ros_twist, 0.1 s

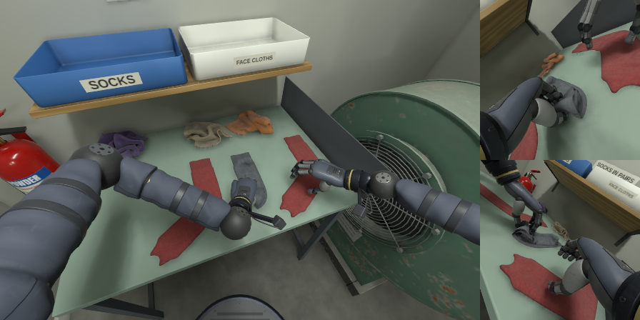R 503 -210 858, 26 39 -88, 50 73 47, 62, tips 15 8 124, 21 85 125, 4 85 125, -12 86 122, -28 88 109. L 475 -34 823, 34 -6 -94, -92 17 -34, 15, tips 15 -31 125, 21 -61 126, 4 -61 126, -12 -60 122, -28 -62 109. Base. Head 0 49. Camera 128 0 1401, 66 0 -75, 0 -100 0

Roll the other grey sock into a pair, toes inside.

right_twist: {linear: {x: 0.000, y: 0.000, z: 0.000}, angular: {x: 0.00, y: 0.00, z: 0.00}}
right_gripper: {position: 0.062}
right_thumb: {thumb_x: 0.000, thumb_y: 0.000, thumb_z: 0.000}
right_index: {index_x: 0.000, index_y: 0.000, index_z: 0.000}
right_middle: {middle_x: 0.000, middle_y: 0.000, middle_z: 0.000}
right_ring: {ring_x: 0.000, ring_y: 0.000, ring_z: 0.000}
right_little: {little_x: 0.000, little_y: 0.000, little_z: 0.000}
left_twist: {linear: {x: 0.014, y: 0.001, z: -0.008}, angular: {x: -0.04, y: -0.24, z: 0.00}}
left_gripper: {position: 0.000}
left_thumb: {thumb_x: 0.010, thumb_y: -0.138, thumb_z: -0.049}
left_index: {index_x: -0.009, index_y: 0.080, index_z: -0.029}
left_middle: {middle_x: 0.000, middle_y: 0.042, middle_z: -0.017}
left_ring: {ring_x: 0.002, ring_y: 0.026, ring_z: 0.000}
left_little: {little_x: -0.001, little_y: 0.017, little_z: 0.000}
cmd_vel: {linear: {x: 0.000, y: 0.000}, angular: {z: 0.00}}
head: {pan: 0.00, tilt: 0.00}
